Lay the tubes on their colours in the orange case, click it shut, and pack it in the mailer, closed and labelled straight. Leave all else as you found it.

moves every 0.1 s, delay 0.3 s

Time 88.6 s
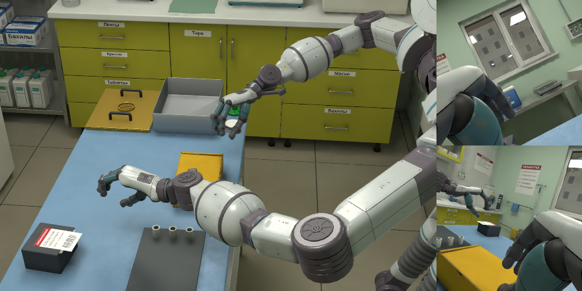C534 R506779695474584452422453460024t521536653i530580655m505581654e637724779 L425771594436573525572568487043t521474654i530411655m506411655e557728495

R462501509520484498500 L482503471497498505500
R471500507516487499500 L491501485498498503500
R481499505511491499500 L497499495
R491500503506496500500
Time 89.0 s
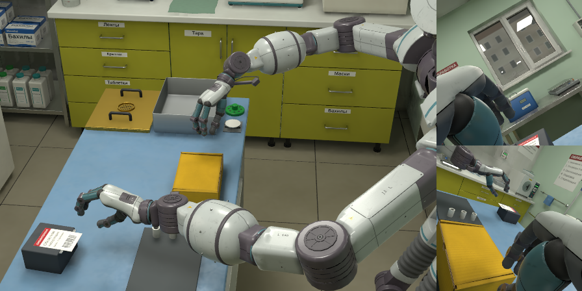C534 R489781701487596474435472430024t521536653i530580655m505581654e614725772 L413773576429568518567573485043t521474654i530411655m506411655e559732495

R497500501503499500500
hold
hold
hold
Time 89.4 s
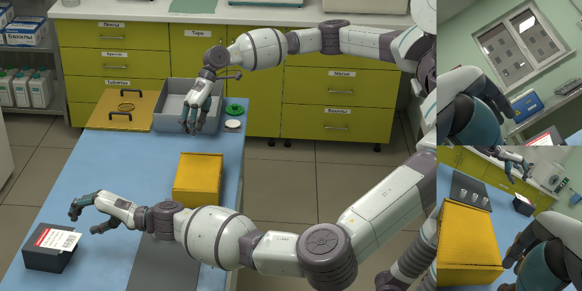C534 R482781703490598486443483420024t521536653i530580655m505581654e606725768 L411773574428567516566574485043t521474654i530411655m506411655e559733495

hold
hold
R501500500
hold
hold
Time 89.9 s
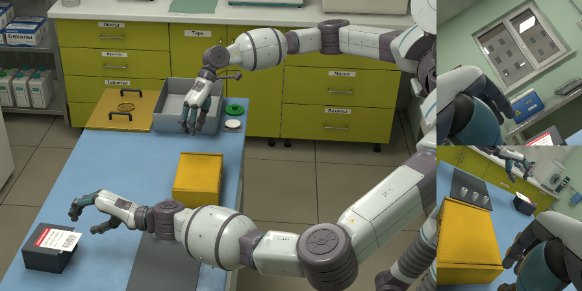C534 R482781703490599486443483420024t521536653i530580655m505581654e606725768 L411773574428567516566574485043t521474654i530411655m506411655e559733495

hold
Rt505502501i500506501m500501501
Rt533515497i502532501m500516505
Rt557539482i504567489m500556504
Rt557560462i506575476m500581490
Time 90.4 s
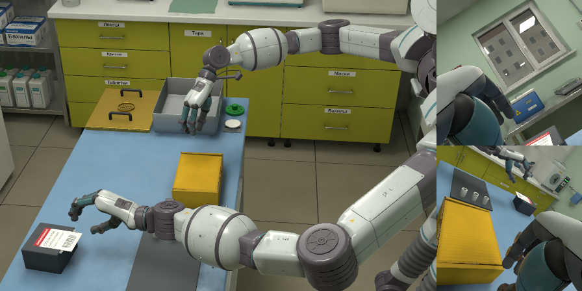C534 R482781703490599486443483420025t522536653i530581655m505581654e606724768 L412773574428567516566574485043t521474654i530411655m506411655e559733495

Rt528570448i505556472m501584470
Rt498557453i503529479m501551472
Rt483535472i502512489
R500501500t492511490i501503497m500503497
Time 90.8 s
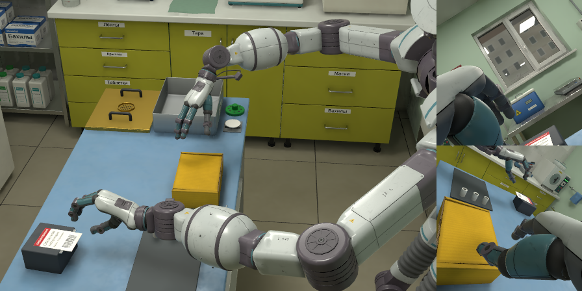C534 R482781703490599486443483420047t590593619i535660636m505662648e606724768 L412773574428567516566574485043t521474654i530411655m506411655e559733495

Rt494498506i502492507m500469519
Rt492486517i503483514m501402517
Rt481478522i503470521m501373469
Rt473475519i502475515m501405428
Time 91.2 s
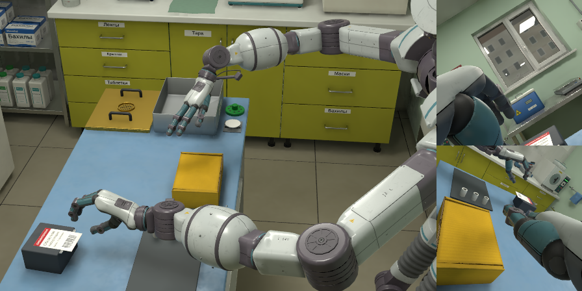C534 R482781703490599486443483420022t575623597i538667630m506665645e606725768 L412773574428567516566574485043t521474654i530411655m506411655e559733495

Rt477483510
Rt487494501i500492503
Rt495497499m500500492
Rt499498499m500501497
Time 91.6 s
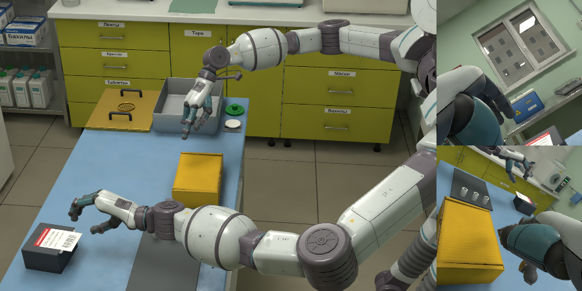C534 R482781703490599486443483420000t547598618i541639648m507549584e606725768 L412773574428567516566574485043t521474654i530411655m506411655e559733495

L498507500500500503500t501495500i500505500m500504500
L495518501502500507500t501493500i500507500m500505500
L493531502503500510500m500505500e509549522
L491534502503499512500t500494500i500507500m500505500e506545527
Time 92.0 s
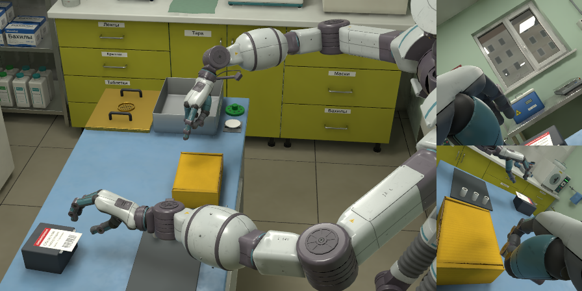C534 R482781703490599486443483420000t544596617i540636649m507550580e606724768 L411775574426565517564576485038t521472654i530413655m506412655e559734496

L490532502502499512500t500495500i500507500m500505500e500532529
L488527503502500509500t500495500i500507500m500505500e497523530
L486522504501500506500t500495500i500507500m500505500
L486516504t500495500i500507500m500505500
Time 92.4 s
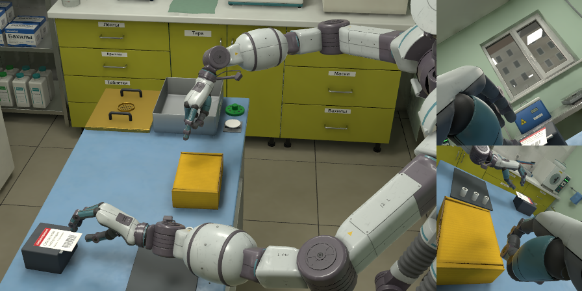C534 R482781703490599486443483420000t544596617i540636649m507550580e606725768 L407787574417553518552585489023t522464654i530422655m506419655e561751505

L487512504t500495500i500507500m500505500
Lt500494500i500507500m500505500
Lt499494500i500507500m500505500
Lt499494500i500505499m500505500
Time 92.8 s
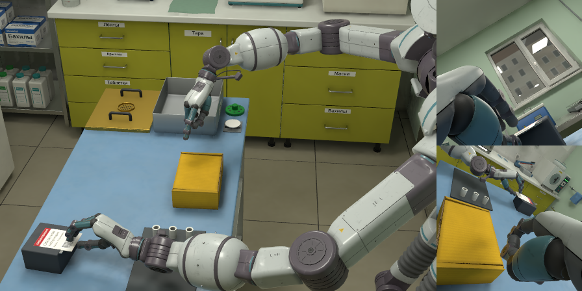C534 R482781703490599486443483420000t544596617i540636649m507550580e606724768 L402792576415550519549587489012t522459654i530429655m506424655e558754516

Lt500494500m500505500
Lt500499499m500505500
Lt500497499i500503499m500503500
R500500500 Lt500493498i499507498m500501499
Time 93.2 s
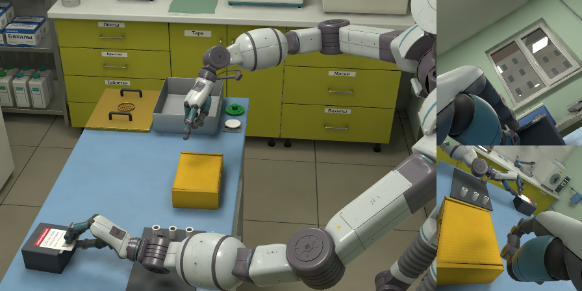C534 R482781703490599486443483420000t544596617i540636649m507550580e606724768 L401793576415550519549587489001t521454654i530434655m506430655e557754517

Lt501488496i499509497m500501498
L499497500t501485495i499511496m500502498
L498488500
L497478500t501488496
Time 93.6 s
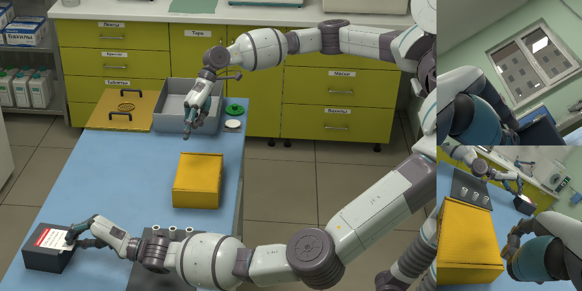C534 R482781703490599486443483420000t544596617i540636649m507550580e606724768 L401793576415550518549587489000t521453654i530434655m506433654e557754517

L497471501
L497469500m500503499
L497470500
L497471500t502490497
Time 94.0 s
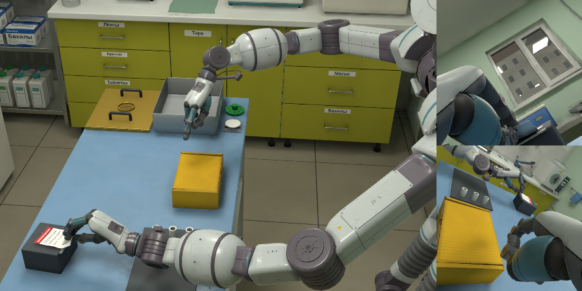C534 R482781703490599486443483420000t544596617i540636649m507550580e606724768 L400785576415550518549587489000t521450653i530435655m506432654e557752514

L497471502e496487492
L501473505
L513478515
L527486527501499500500
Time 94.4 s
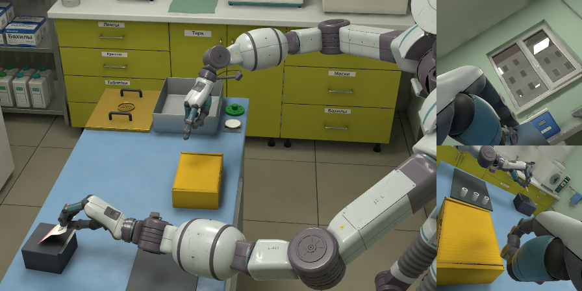C534 R482781703490599486443483420000t544596617i540636649m507550580e606725768 L399773577415550518549587489000t521450653i530436655m506432654e556749511

L538493536501498500500e507501488
L542496539e507502491
L543498541500499500500e506505495
L543500542500499500500e505508500
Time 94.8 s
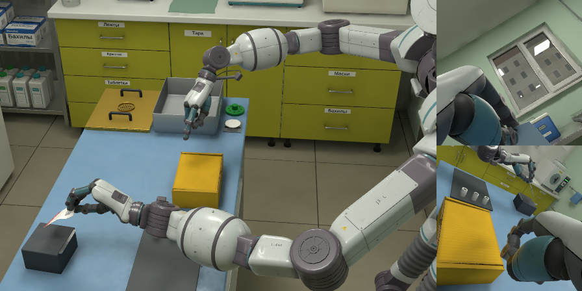C534 R482781703490599486443483420000t544596617i540636649m507550580e606725768 L408767586415550518549587491000t521450653i530436655m506432654e558747506

L544501541501498500500e504510503
L543499541501498500500e503511506
L543499541e502512509
L543500542500498500500e501513513
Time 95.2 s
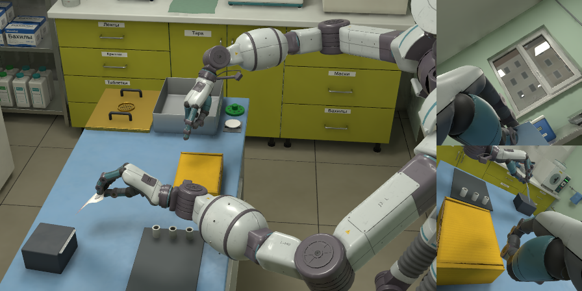C534 R482781703490599486443483420000t544596617i540636649m507550580e606724768 L428766605415550516549587493000t521450653i530436655m506432654e561750505

L544501542e500515516
L543502542501498500500e500516519
L543504541e501518521
L542504541500498500500e501519524
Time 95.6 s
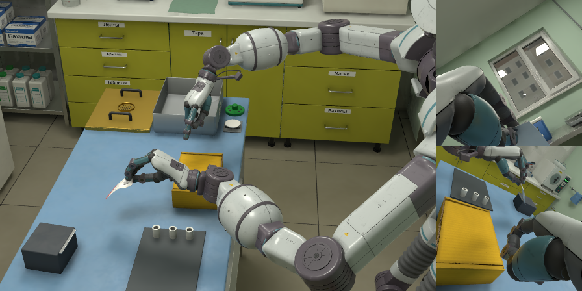C534 R482781703490599486443483420000t544596617i540636649m507550580e606724768 L444766619414550514550587494000t521450653i530436655m506432654e561755510

L543506540500498500500e501520527
L543506541501498500500e502520529
L543505541501498500500e502519531
L543504541e503519534
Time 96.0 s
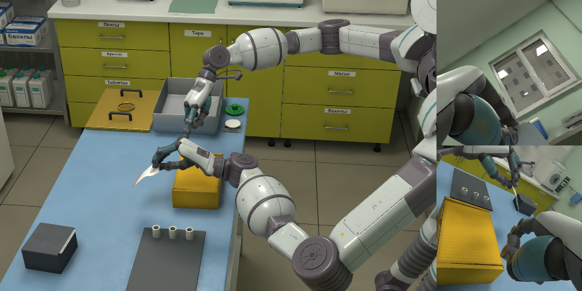C534 R482781703490599486443483420000t544596617i540636649m507550580e606725768 L464769638414550512550587496000t521450653i530436655m506432654e562763519

L543507541500498499500e504520536
L540505538500498500500e505519536
L533503532e504515531
L524504522500499500500e504511522
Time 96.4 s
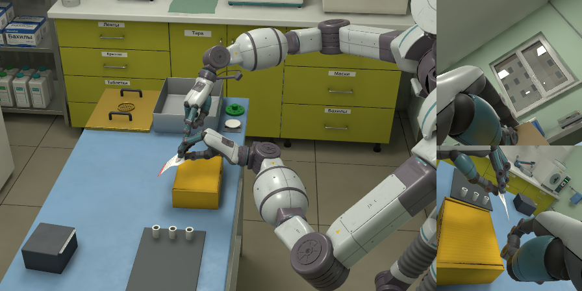C534 R482781703490599486443483420000t544596617i540636649m507550580e606725768 L482770655414550511550586498000t521450653i530436655m506432654e563771532

L511501511
L503500503
hold
Lm501504498
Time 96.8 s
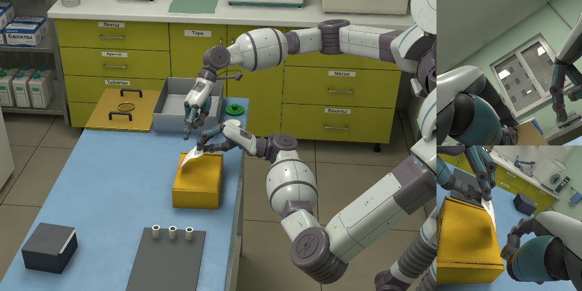C534 R482781703490599486443483420000t544596617i540636649m507550580e606725768 L490771663414550510550587499000t521450653i530436655m506432654e565776542

hold
hold
hold
hold
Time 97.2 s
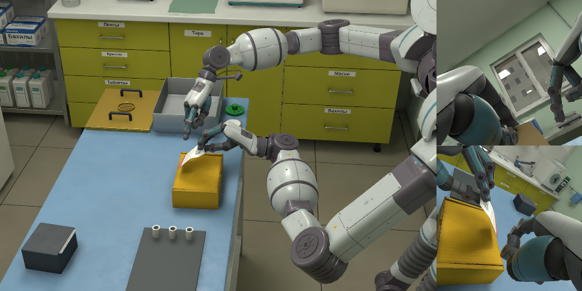C534 R482781703490599486443483420000t544596617i540636649m507550580e606725768 L490771662414550510550587499000t521450653i530436655m506432654e565776542

L500504500503497500500
L502508500505495499500
L503510501506494499500
L502506501505495500500
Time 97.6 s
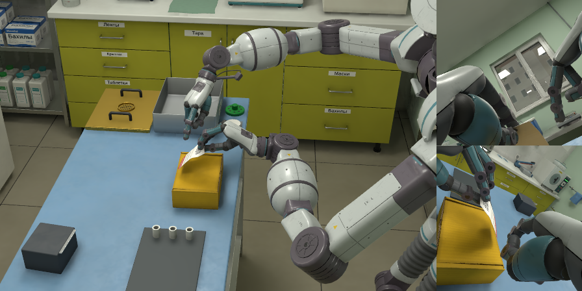C534 R482781703490599486443483420000t544596617i540636649m507550580e606724768 L490772662414550509550587501000t521450653i530436655m506432654e565776543

L501504500
hold
L500500500500499500500
L501500500
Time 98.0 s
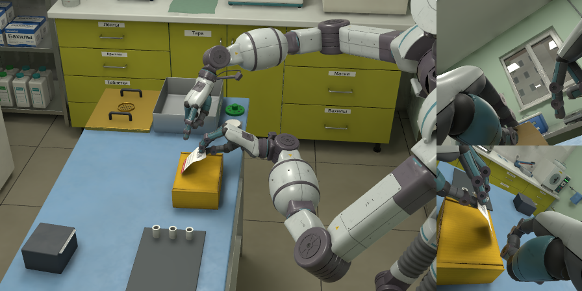C534 R482781703490599486443483420000t544596617i540636649m507550580e606725768 L491775662414550507551586509000t521450653i530436655m506432654e568780547

hold
L500500500
hold
hold
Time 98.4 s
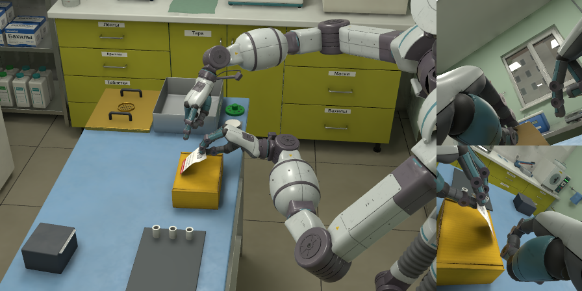C534 R482781703490599486443483420000t544596617i540636649m507550580e606725768 L491775662414550506550586510000t521450653i530436655m506432654e568780547

L499500500
hold
hold
hold
L501502500
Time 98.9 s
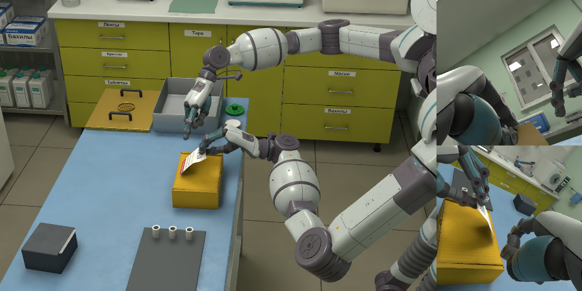C534 R482781703490599486443483420000t544596617i540636649m507550580e606725768 L491775662414550506550586510000t521450653i530436655m506432654e568780547

R500501498 L503503501
R500507487 L502505501t502491497i500510496m500504498
R501514474500499500500 L501505500500500499500
R501519465 L502506499499500494500e499499499
R500519464 L503505499499501489500e498498500
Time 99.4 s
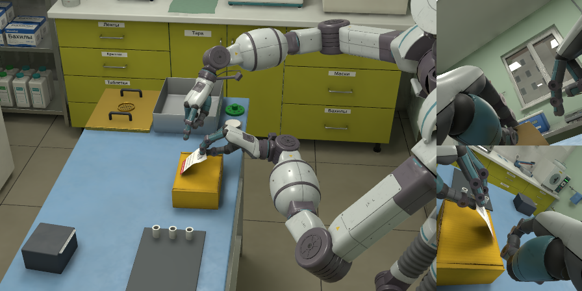C534 R482782700490599486443483420000t544596617i540636649m507550580e606725768 L491776663414550506550586510000t521451653i530436655m506432654e569781548

R499518467 L503505500499501484500e499499502
R499517473 L503508500498500480500e500500505
R500518482 L502509501498500479500e498499507
R500518492 L500510500498500479500e497498508
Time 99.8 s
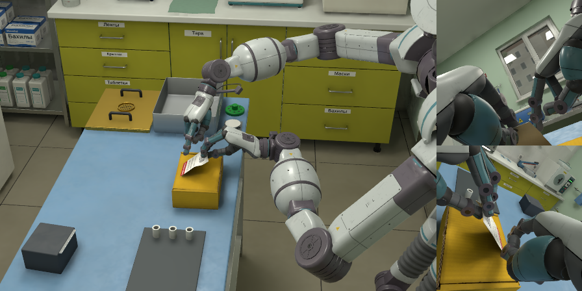C534 R482790686490599486443483419000t544596617i540636649m507550580e602729764 L493780662423564506564576508000t521451653i531436655m506432654e569781547

R501518498 L498511500498500481500
R501515500 L497509500498500483500
R501512503 L497507500499500486500
R502510504 L498506500499500490500
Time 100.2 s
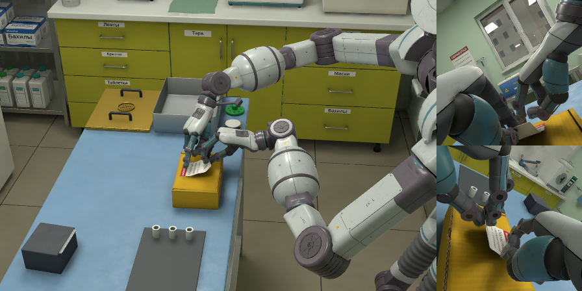C534 R482797682490599486443483419000t544596617i540636649m507550580e600732762 L494785662444583503583555507000t521451653i531436655m506432654e568780551

Ri499499501 L499504500
R501506502
hold
Ri499494503
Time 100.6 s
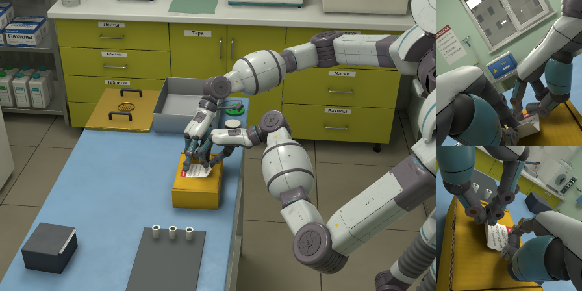C534 R483799683489598485444481420000t544596617i541640648m507550580e601734762 L494787662454589502589545506000t521451653i531436655m506432654e567780553

Ri499493503 Lt499500500i500497501m500497500
Ri499492503 Lt499500500m501497500
Lt500499500i499497501m501497500
R500505501i499491503 Lt500499500i499497501m501497500
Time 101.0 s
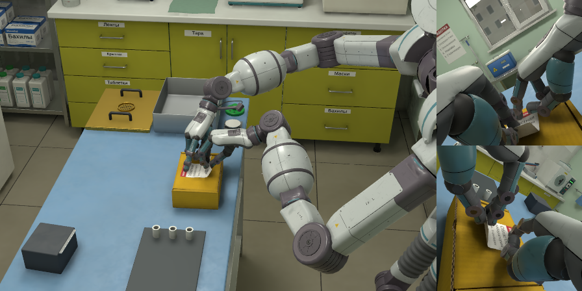C534 R483799683489598484444481420000t544596617i541640648m507550580e602734762 L494787662454589502589546506000t521451653i531436655m506432654e567780553

Ri499491504 Li500497501m500497500
Ri499490504 Li500497501m500497500
Li501497501m499497500
L499500500500500499500t500501500i500497501m500497500
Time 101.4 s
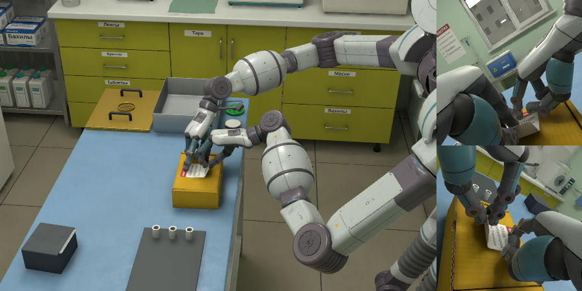C534 R483799683489598484444480420000t544596617i540639649m507550580e602734762 L494787662454589502589546506001t522450653i530431656m507427654e567780553

Ri499490504 Li500497501m500497500
Ri499489504 Li500497501m500497500
Li500497501m500497500
Lm500497500
Li501497501m500497500
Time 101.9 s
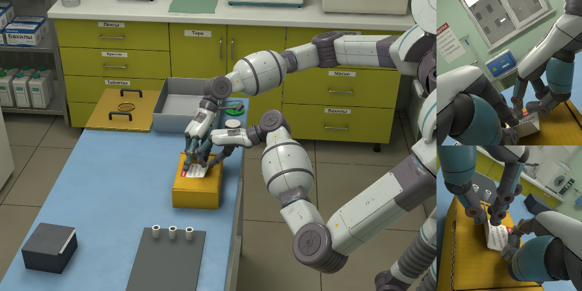C534 R483799683489598484444480420000t544596617i541639649m507550580e602734762 L494787662455589502589545506005t522451653i530427658m507424654e567780553

Lm500497500
Ri498489503 L500500501500500495500m500497500
L501501501499500491500i500497500m500497499e495496505
Ri498488504 L502501500499500489500i500497501m500496500
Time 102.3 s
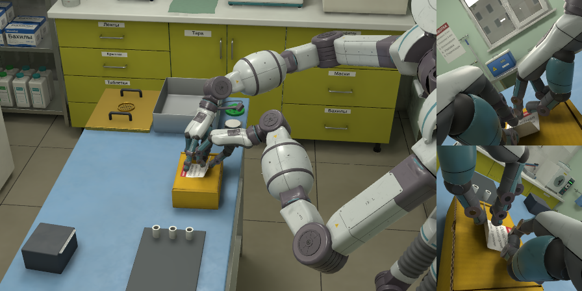C534 R483799683489598484444480420000t544596617i541638649m507550580e602734762 L494787662455589502589544506010t522451653i531423658m507419654e567780553

Ri499487504 L503501500499500489500i500497500m500496500
L503501500499500491500i500497500m500495500
L504501501499500493500i500497500m500495500
Ri498487504 L505501500499500494500i500497500m500495500
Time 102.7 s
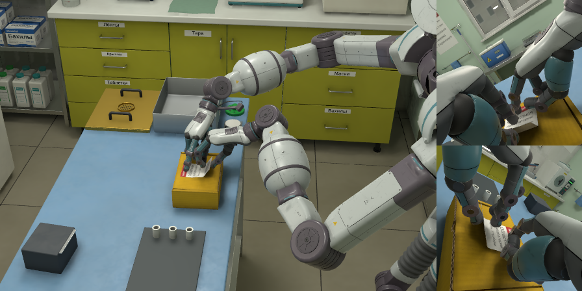C534 R483799683489598484444480420000t544596617i540638649m507550580e602734762 L495788662468595502594532506013t522451653i531420658m507415653e566779556

L507500500499500494500i500497500m500496501
L511498500i500497500
L515497499t499501500i500497500
L511497499i500497500m500499500
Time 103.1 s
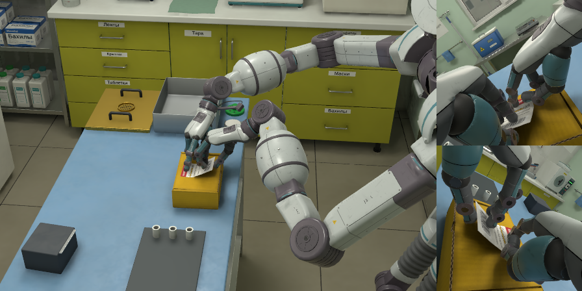C534 R483799683489598483444480420000t544596617i541635650m507550580e602734762 L497788662476597500597524506016t522450653i531417658m507409654e566779558

Li499497500m499499500
Li499497500
Li499497500
Li499497500m500499500
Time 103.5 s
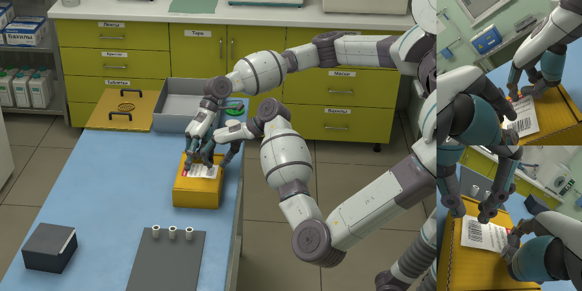C534 R483799683489598483444480420000t544596617i540634650m507550580e602734762 L502787661477597500597523505020t522451653i531413658m506408654e567780557

R500507502i497490504 Li499497499
L498501496500502503500i500497499
Ri497491503 L497501489501506507500i500497499e502499472
Ri497492503 L496502480501511513500i500497499e505499451
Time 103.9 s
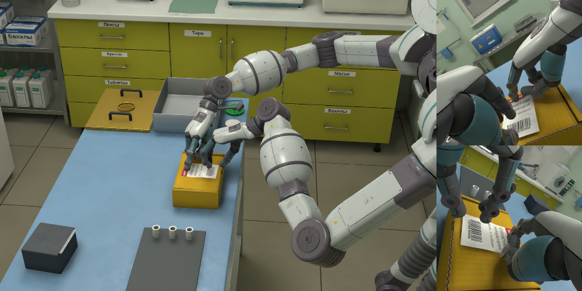C534 R483799683489598483444480420000t544596617i541634650m507550580e602734762 L502787661477597500597523505022t522451653i530410658m506407654e567780558

L494502471502515518500i500497499e510497435
L494504468502517520500i500497499e516497428
L492504469502516519500i500497499e518494432
Ri497492502 L490508476501512515500e516493448
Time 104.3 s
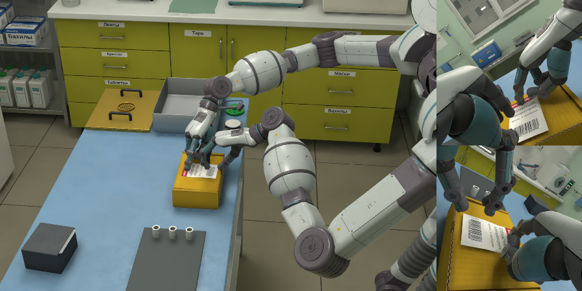C534 R483799683489598483444480420000t544596617i540635650m507550580e602734762 L500787655462592505592539493024t522451653i530406657m506407654e569779541

Ri498493502 L484512483501507508500i500500499e510494468
L485516491501503503500i500502499e506498484
Ri498494502 L490516496
Ri498494502 L496512499i500502499
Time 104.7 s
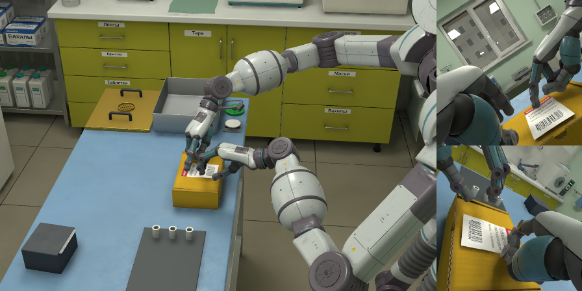C534 R483799683489598483444480420000t544596617i539635650m507550580e602734762 L494789644445582515579557478025t522451653i530404655m506407654e574777520

hold
Li500501500
hold
Ri499493502
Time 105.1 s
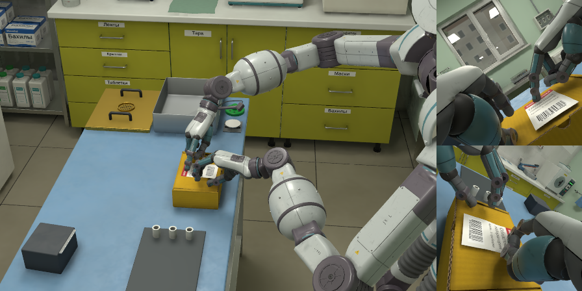C534 R483799683489598484444480420000t544596617i539636650m507550580e602734762 L493792643445582516579558478020t522447652i530407655m506407654e575777518

R506507501
R517506499i499494502
R528505498 L498504500
R535505497i502492503
R536504496
R535504495i503492503
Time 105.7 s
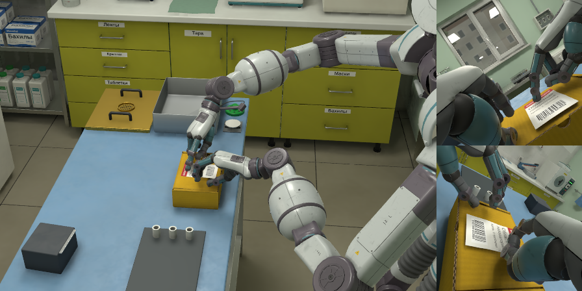C534 R487799683489598484443480420000t544596617i537637649m507550580e606733765 L493793643445582516579558478020t522447651i530407655m506407654e575777518

R526504490
R511504481i502494502
R493504480
R477504488i502498501
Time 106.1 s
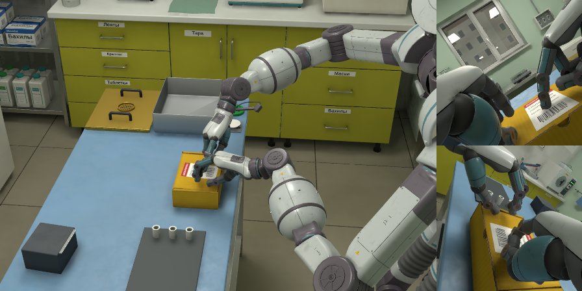C534 R501799681489598485443481420000t544596617i539634650m507550580e614730770 L493793643445582516579558478019t522446651i530407655m506407654e576777518

R468504498e474503485
R464504503i499500500e474502484
R464503506i498500500e475502484
R466503508
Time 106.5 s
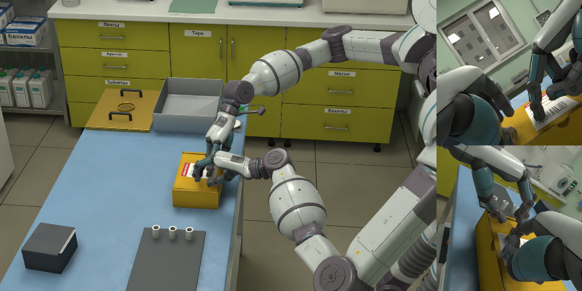C534 R495799675489598484444481420000t544596617i543633651m507550580e607732766 L493793643444582516579558479019t522446651i530407655m506407654e576777518

R474503515i497500500
R486503525
R499504531i496499500
R511504529
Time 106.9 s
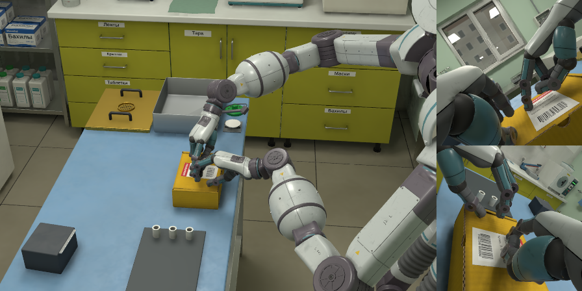C534 R484798677490598484444481419000t544596617i543635650m507550580e599734760 L493793643445582516579558479019t522446651i530407655m506407654e576777518

R521504521i498497501
R528503509i499496502
R532503501i500495502
R535504497
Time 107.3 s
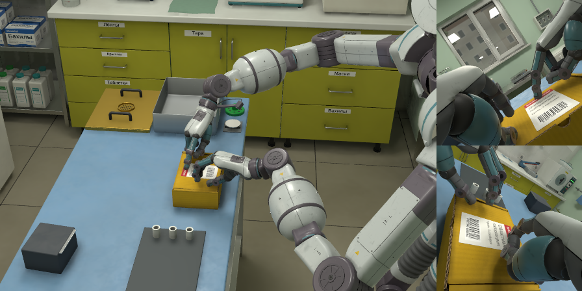C534 R485799687489598485444482419000t544596617i539638649m507550580e605733765 L493793643445582516579558478019t522446651i530407655m506407654e576777518

R534504498i501496502
R530504498
R522504499i502496502
R511504499
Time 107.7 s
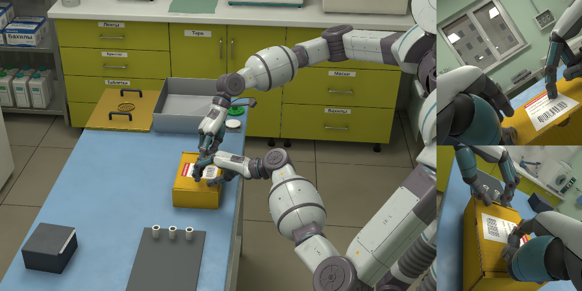C534 R498799688489598485443482420000t544596617i538637649m507550580e615730771 L493793643445582516579558478019t522446651i530407655m506407654e576777518

Ri502496501
hold
Ri502496501
R502495502i502495501
